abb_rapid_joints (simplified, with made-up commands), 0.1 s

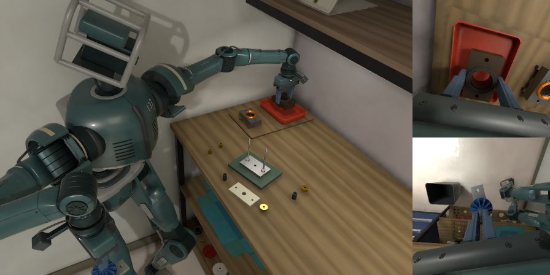R joints 130 77 -103 122 -68 107 -33, 330 -329 270, 0 0 -100, -98 18 0, 7. L joints 74 89 -84 39 98 -83 -75, 253 781 83, 0 0 -100, -42 -91 0, 59. Torso joints 374. Base. Camera 747 -537 930, -45 64 -62, 81 58 1
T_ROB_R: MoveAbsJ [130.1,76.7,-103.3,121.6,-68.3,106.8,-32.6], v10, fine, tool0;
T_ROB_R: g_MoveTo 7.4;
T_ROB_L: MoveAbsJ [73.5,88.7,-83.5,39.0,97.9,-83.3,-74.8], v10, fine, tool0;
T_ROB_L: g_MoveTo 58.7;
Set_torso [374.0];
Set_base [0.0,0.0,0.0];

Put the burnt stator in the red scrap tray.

T_ROB_R: MoveAbsJ [130.2,76.9,-103.2,121.6,-68.3,106.9,-32.7], v10, fine, tool0;
T_ROB_R: g_MoveTo 0.2;
T_ROB_L: MoveAbsJ [69.8,87.6,-85.6,37.3,102.3,-79.8,-76.3], v200, fine, tool0;
T_ROB_L: g_MoveTo 48.8;
Set_base [0.1,-0.1,0.0];
